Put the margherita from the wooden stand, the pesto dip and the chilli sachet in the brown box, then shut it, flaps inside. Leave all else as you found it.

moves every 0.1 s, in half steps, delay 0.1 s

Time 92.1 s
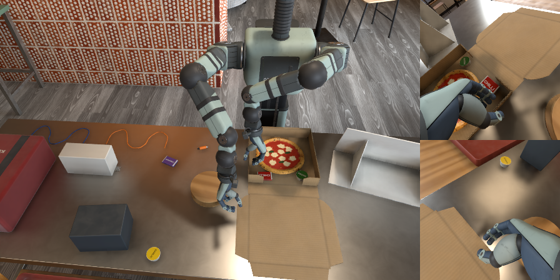C544 R513735404562574474422562491019t513524604i520555605m506555605r492534555e480639467 L530734455451586482413455521026t513480604i518441605m503441605r489441602e575638463

R502514504t500499500 L500540502e496548492
R502510504i500501500 L502530502
L502520502
R500502502
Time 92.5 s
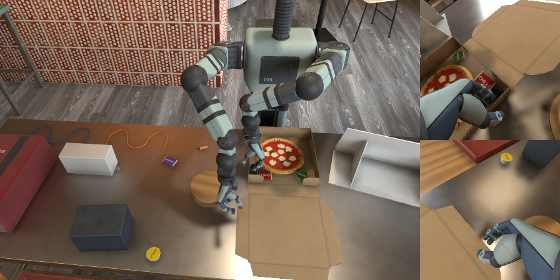C544 R513738404562574474422562491020t513523604i520556606m506556605r492534556e480641466 L529742454451585482413455521026t513480604i518441605m503441605r489441602e574648462

hold
hold
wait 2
R502500504 Lt500498500i500502500m500502500r500501500
R502504504 Lt500494500i500505500m500505500r500505500
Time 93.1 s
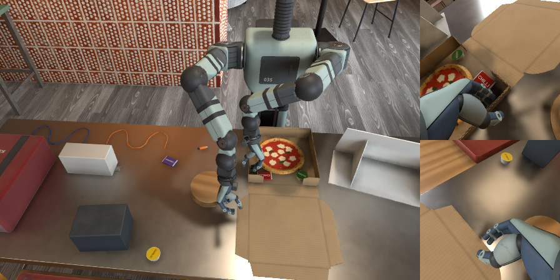C544 R513739404562574473422562491021t513523604i520556605m506556605r492534556e480641466 L529742455451585482413454521025t513480604i518442605m503441605r489441602e573649462

R502510502 Li500505500m500505500
R502516502 Lt500495500i500506500m500505500r500505500
R502518502 Lt500496500i500506500m500505500r500505500
R502518502 Lt500496500i500506500m500505500r500505500
